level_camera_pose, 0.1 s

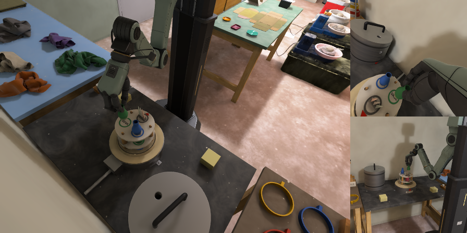R -166 517 462, 0 100 0, -40 0 -91, 13, tips 19 39 149, 31 70 150, 8 72 150, -13 51 67. Base. Camera 816, 6 78 63, 100 -8 0
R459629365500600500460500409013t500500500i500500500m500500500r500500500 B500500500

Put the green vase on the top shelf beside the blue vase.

R459630366500600500460500408000t502508498i499495499m500498499
